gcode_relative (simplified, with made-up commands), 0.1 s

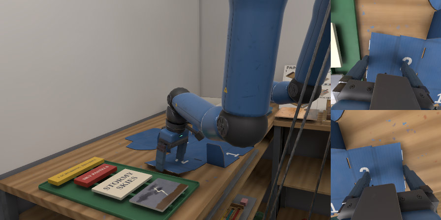R 516 -365 26, 22 5 -98, 15 -99 -1, 94. L 458 83 24, 22 1 -97, 10 -99 1, 94. Base. Camera -187 681 394, 72 -65 -21, -68 -74 -3

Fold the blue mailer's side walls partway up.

T1 G91 G1 X-0.2 Y4.4 Z10.5 A-0.1 B-0.5 C-0.4 S94.0
T2 G91 G1 X1.0 Y-3.0 Z10.0 A0.0 B0.1 C0.3 S94.0
